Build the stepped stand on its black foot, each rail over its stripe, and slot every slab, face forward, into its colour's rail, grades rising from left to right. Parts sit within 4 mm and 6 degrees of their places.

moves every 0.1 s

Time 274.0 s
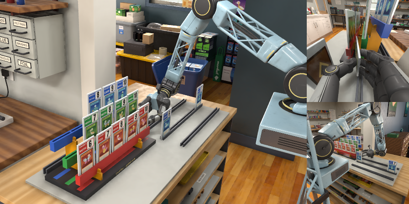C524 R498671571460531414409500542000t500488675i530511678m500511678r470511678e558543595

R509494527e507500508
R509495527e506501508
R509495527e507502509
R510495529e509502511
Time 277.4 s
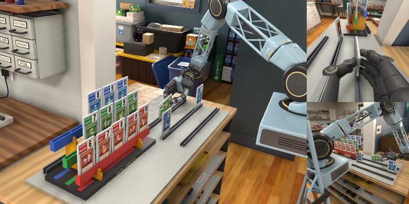C524 R527670626448542425417497556000t500488675i530510678m500511678r470511678e578545614

R500505500
R500506500
R501507500
R501507500r500482491
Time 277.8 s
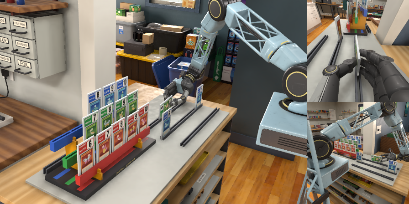C524 R528672626448541425417497556000t500488675i530509677m500511678r470512679e578547615

R500500500500500500500
hold
hold
hold
hold
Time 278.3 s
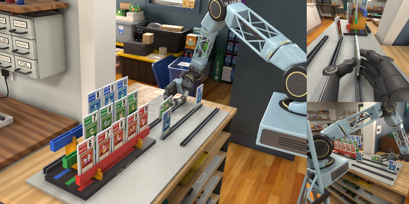C524 R528672626448540425417497556000t500488675i530510677m500511678r470512678e578547615

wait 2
R499499500501501500500
R499498500
R499498500501501499500
hold
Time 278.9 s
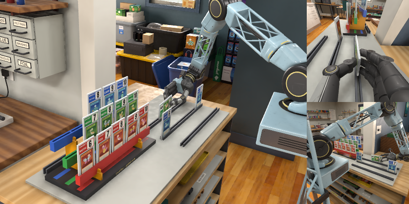C524 R527672626447541426418497557000t500488675i530510678m500511678r470511678e578546615

hold
hold
hold
R500500500500500501500
R500499501499500501500
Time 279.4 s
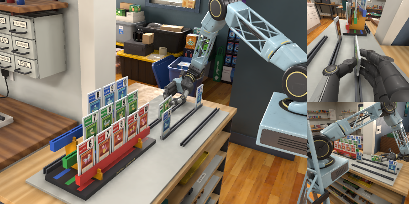C524 R527672626447540426418497557000t500488675i530510678m500511678r470511678e578546615

hold
hold
Rt500527486r500482492
hold
hold
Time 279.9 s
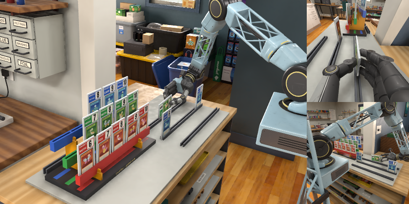C524 R527671626447540425418497557000t500488675i530510678m500511678r470511678e579546615

R500500499
R500500499501501500500
R500501500
R500502501499500501500
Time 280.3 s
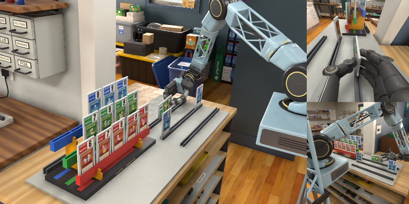C524 R527672626446540426418497558000t500488675i530510678m500511678r470511678e579546615

R500504501
R500504500
R500503498501500499500
R500503498
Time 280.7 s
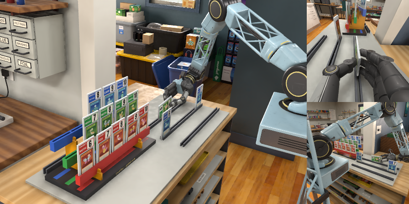C524 R527673626446540426418497557000t500488675i530510678m500511678r470511678e579548616

R499503499502500499500
R500503500
R500502500
hold
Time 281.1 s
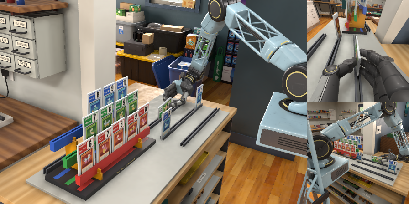C524 R527675626447542426418497557000t500488675i530510678m500511678r470511678e578547616

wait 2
Rt500520490i500486494m500489495r500486494
Rt500507497i500495498m500496498r500495498
Rt500499500i500501500m500501500r500501500
hold
Ri500501500m500501500r500501500
Rt500500499
Rt500497500i500502500m500503500r500503500
